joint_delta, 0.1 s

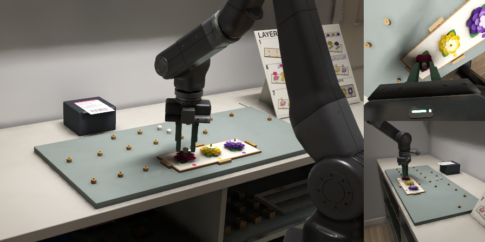R joints 28 36 90 0 54 45, 451 -279 57, 0 0 -100, -96 -29 0, 26. Torso joints 377. Base. Camera 119 992 597, 25 -91 -34, -96 -28 5

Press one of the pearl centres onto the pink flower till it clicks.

R500499500500501500501 B500500500
